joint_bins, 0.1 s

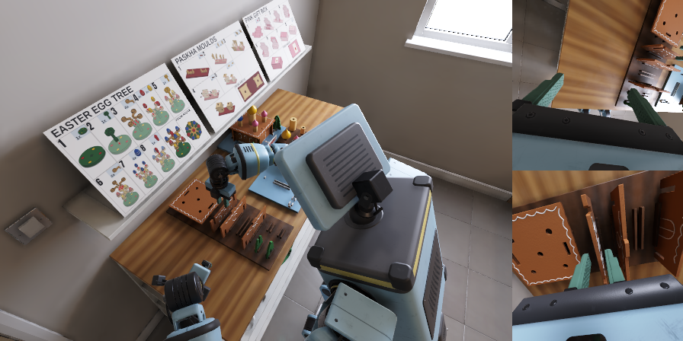R joints 126 -4 -93 47 -82 92 -40, 616 19 960, 0 1 -100, -100 -1 0, 26. L joints 123 78 -73 116 105 -85 46, 463 343 1039, 26 -31 -91, 5 -94 33, 110. Torso joints 380. Base. Camera 154 500 1858, 36 -57 -74, -86 -51 -1

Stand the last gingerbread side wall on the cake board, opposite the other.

126 128 127 129 127 126 129 59 128 128 128 128 128 128 128 255 128 128 128 128
